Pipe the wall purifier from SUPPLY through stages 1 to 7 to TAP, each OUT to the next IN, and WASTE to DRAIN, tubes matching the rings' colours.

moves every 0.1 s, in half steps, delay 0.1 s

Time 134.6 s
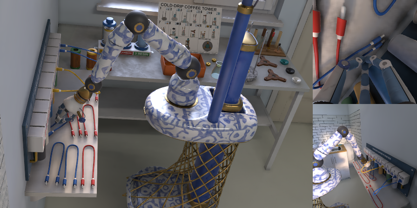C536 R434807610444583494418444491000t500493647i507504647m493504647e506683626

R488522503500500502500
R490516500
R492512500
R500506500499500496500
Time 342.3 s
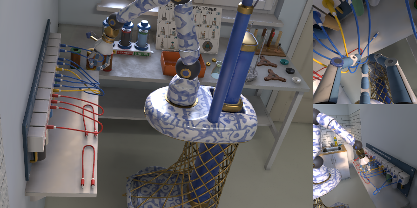C536 R466765668470595499578525558022t500481647i516509647m484510647e546655649

R507500504500514498500
R503500503500508498500
R502500501
hold
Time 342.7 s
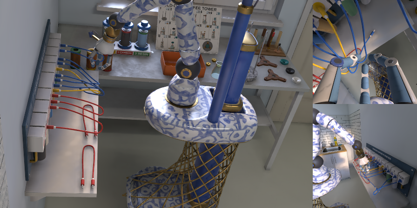C536 R467765669471596502583524550022t500481647i516509647m484510647e547655648

hold
R502500501
R518498516495506503500
R541494536485512508500
R573490559476516514500
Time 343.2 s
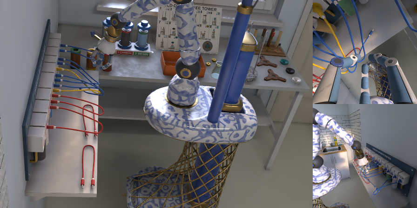C536 R470764671470595500584527547022t500481647i516509647m484510647e548655648

R591494573472518521500
R570512564471520527500
R532536542472520529500
R478568513475518526500
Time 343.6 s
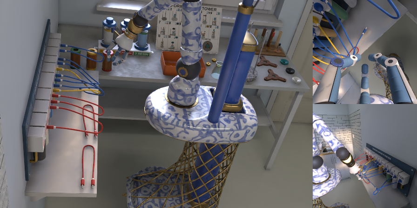C536 R485765684454588486583548527022t500481647i516509647m484510647e557653651

R440592491481516523500
R421604479489510513500
R420604475496506507500e402564572
R429590475e414562553
